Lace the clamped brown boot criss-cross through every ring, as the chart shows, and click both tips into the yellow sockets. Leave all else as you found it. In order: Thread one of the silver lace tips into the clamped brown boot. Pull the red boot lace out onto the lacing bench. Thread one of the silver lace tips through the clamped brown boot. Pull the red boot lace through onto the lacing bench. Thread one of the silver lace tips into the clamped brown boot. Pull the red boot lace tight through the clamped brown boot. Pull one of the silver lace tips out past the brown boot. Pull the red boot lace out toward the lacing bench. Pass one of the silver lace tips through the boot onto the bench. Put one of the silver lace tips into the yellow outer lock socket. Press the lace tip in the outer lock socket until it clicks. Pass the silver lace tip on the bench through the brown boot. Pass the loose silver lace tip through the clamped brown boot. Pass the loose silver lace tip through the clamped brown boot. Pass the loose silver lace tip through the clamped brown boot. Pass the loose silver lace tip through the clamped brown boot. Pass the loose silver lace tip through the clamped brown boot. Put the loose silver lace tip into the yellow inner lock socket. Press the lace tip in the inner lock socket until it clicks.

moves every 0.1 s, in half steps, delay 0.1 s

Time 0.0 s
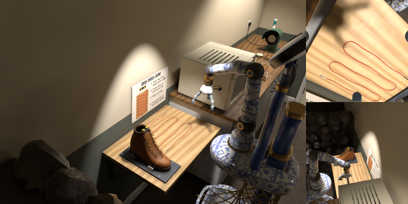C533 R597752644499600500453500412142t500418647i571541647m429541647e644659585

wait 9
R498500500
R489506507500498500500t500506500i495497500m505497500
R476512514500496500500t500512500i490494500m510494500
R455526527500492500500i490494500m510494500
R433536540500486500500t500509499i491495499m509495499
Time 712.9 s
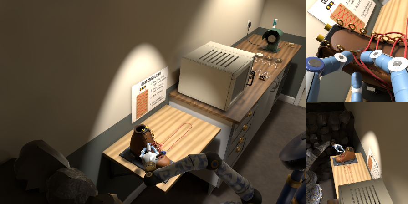C533 R505766540495505600516599496025t500484647i513507646m474515647e585749502

R500500500502500500500
hold
hold
R500502500502504500500e495502487
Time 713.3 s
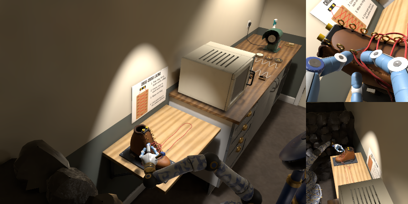C533 R504766540495503600517599498025t500484647i513507646m474515647e584750501

R500502502504508499500e489508480
R500502500508510500500
R500500502513514501500e478524474
R500500502512512499500
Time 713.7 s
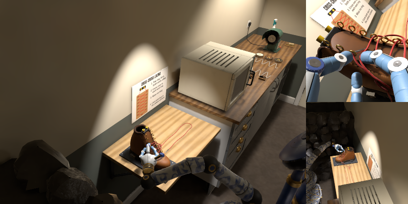C533 R505767541501499600517599500025t500484647i513507646m474515647e582752498

R500500500508508500500
hold
Re498502490
hold
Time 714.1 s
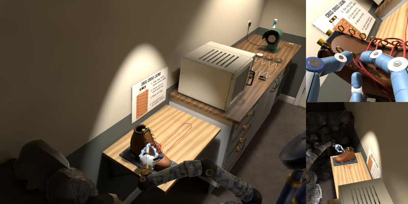C533 R505767541506494600517598504025t500484647i513507646m474515647e579755495

hold
hold
R500500502
R501500504
Re502498491
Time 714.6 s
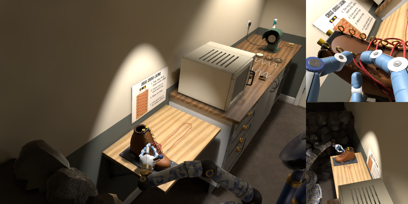C533 R505767541506494600517598505025t500484647i513507646m474515647e579755494

R503500503
R502498501
R503498503
R503498503
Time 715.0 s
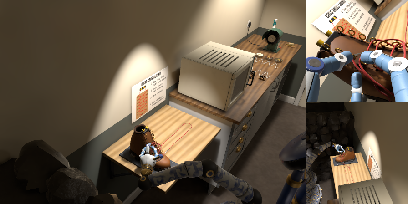C533 R505767542506494600517598505025t500484647i513507646m474515647e580754493

R503500503
R503500503
R500500500m501501500
hold
Rm502502500
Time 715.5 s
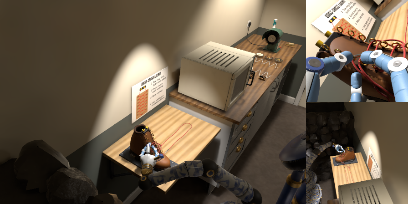C533 R506767542506495600517598504025t500484647i513507646m473514647e580754494

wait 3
R500502500
R500504500
R500506500e499500488
R500506500m499501500e499500486
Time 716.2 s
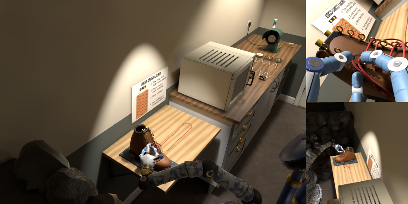C533 R505767542506494600517598504024t500484647i513507646m475515647e580754494

R500506500
R500506500m497501500
R500506500m497501500
R500506500
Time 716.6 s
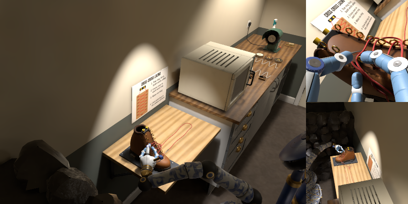C533 R505769542506494600517598505025t500484647i513507646m473516646e580754492

Rm499500500
Rm501499500
Rm502499500
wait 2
R501498496m502500501
R500496492500502500500
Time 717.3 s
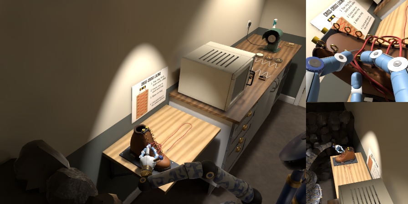C533 R505769542506494600517598504025t500484647i513507646m473515646e579754492

R502492491m501500500
R503490493
R503492497m499500500
Rm499500500
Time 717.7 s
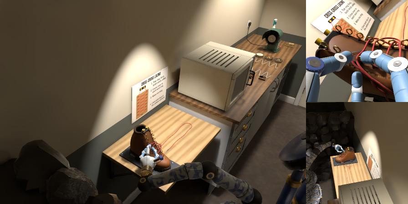C533 R506768540507494600517598504024t500484647i513507646m475515647e579754491

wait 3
R502498501
R503498503
R503500503
R503500503
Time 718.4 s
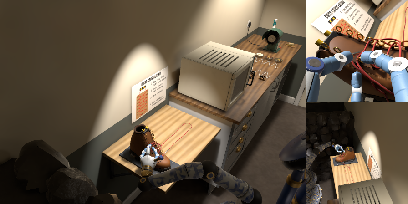C533 R506768540507494600517598504025t500484647i513507646m474515647e580754491

hold
R503500503
R503500503
hold
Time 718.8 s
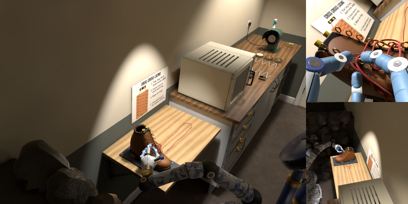C533 R506768541507494600517598504025t500484647i513507646m474515647e580753491

R503498503
R503500503
R500500500
Rm501501500
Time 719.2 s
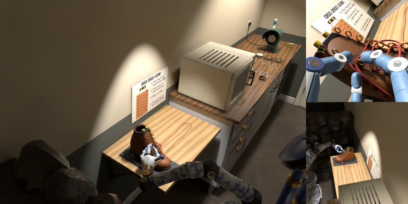C533 R507768541507495600517598504025t500484647i513507646m473515647e581753492

hold
hold
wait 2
R500502500
R500504500
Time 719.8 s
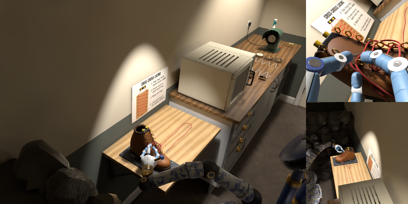C533 R507768541507494600517598504025t500484647i513507646m474515647e580753491

R500506500
R502506500
R502506500m500501500
R502506500m500501500
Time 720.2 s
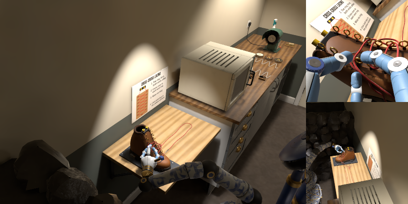C533 R507769541507494600517598504025t500484647i513507646m474514647e580753491

R500508500
R500506500
R500504500
Rm500502500
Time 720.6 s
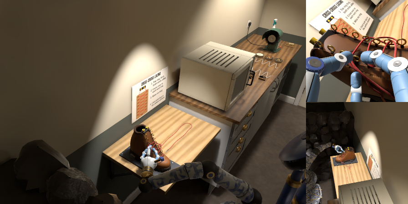C533 R507770541507494600517598504024t500484647i513507646m474513646e580754491

Rm500504501
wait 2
R500498498m500505501
R497496495m500505500
R498494492m500503500e501500485
R503492493m500499500e504494483
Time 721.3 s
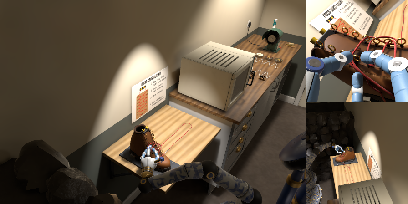C533 R507770540507495600517598504026t500484647i513507646m474517647e580754491

Rm500497500
hold
hold
hold
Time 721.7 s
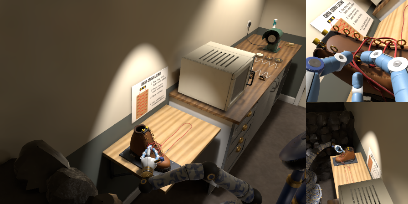C533 R507769539507494600517598504025t500484647i513507646m474516647e580753489

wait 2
R502500501
hold
R503498503
hold
R503500503
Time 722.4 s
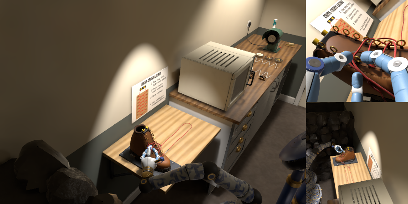C533 R507769539507494600517598504025t500484647i513507646m474516647e581753489

hold
R503500503
hold
R503500503
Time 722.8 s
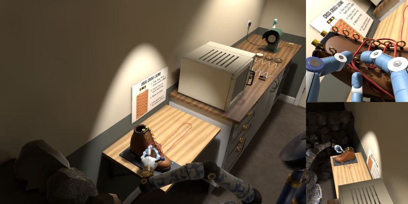C533 R508769540507494600517598504025t500484647i513507646m474515647e581753489

hold
R500500500
hold
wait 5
R500504500
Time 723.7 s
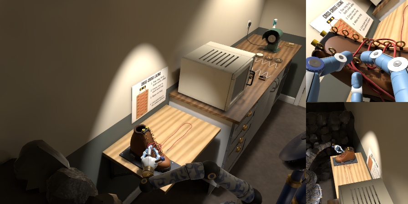C533 R508769540507494600517598504025t500484647i513507646m474515647e581752489

R500506500
R502508500
R502506500
R502506500
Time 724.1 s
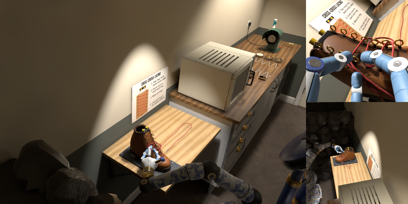C533 R508771540507494600517598504025t500484647i513507646m474515647e581753489

R500506502
R500506502
Rm500502499
Rm500503500
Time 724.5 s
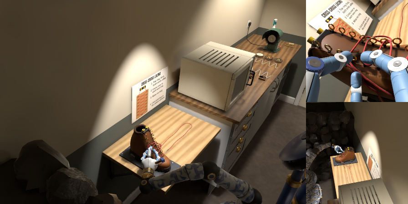C533 R508772540507494600517598504024t500484647i513507646m474514647e581753489

Rm500505500
Rm500506501
R500500500m500506501
R499496494
R495492489m500504502
R493490487m500500501
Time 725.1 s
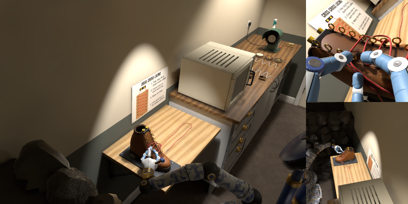C533 R508772539507495600517598504026t500484647i513507646m474518647e580753489

R493490487m500497500
R496492491m500496499
R497496497m500497499
Rm500498499
